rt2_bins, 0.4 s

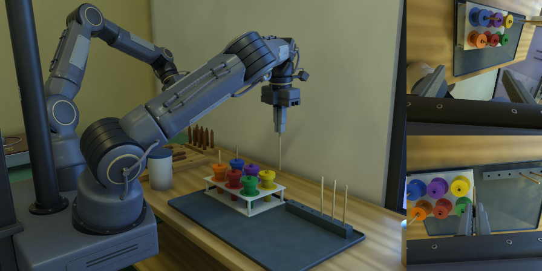R 612 -123 1054, 0 0 -100, 0 -100 0, 4. L 519 231 1059, 1 -65 -76, 0 -76 65, 91. Base. Camera -244 -947 1380, 55 78 -28, 81 -58 -4

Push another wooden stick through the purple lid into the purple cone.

0 124 199 144 129 130 128 255 128 128 128 128 128 128 44 128 128 128
